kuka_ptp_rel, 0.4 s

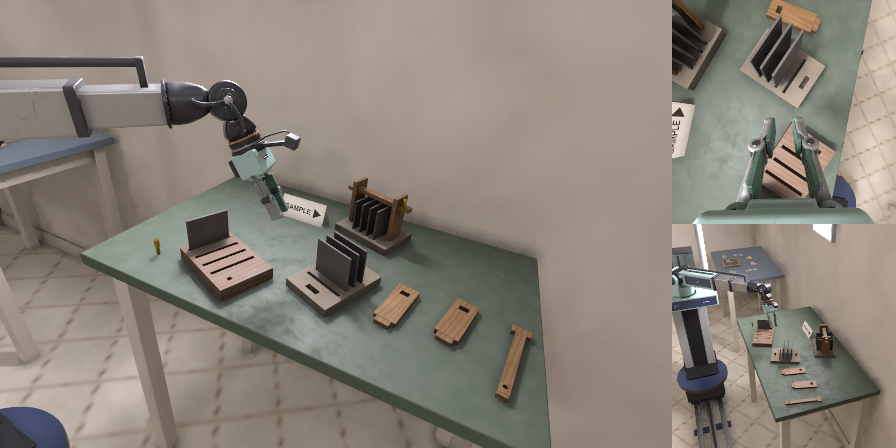R joints -46 93 102 102 -16 -71 34, 611 501 1009, 45 9 -89, 24 -97 2, 22. Torso joints 688. Base. Camera 970 -73 1370, -32 81 -50, 91 41 9

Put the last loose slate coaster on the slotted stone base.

PTP_REL {A1 -0.25, A2 0.76, A3 -29.5, A4 -29.5, A5 8.62, A6 2.81, A7 -17.36}
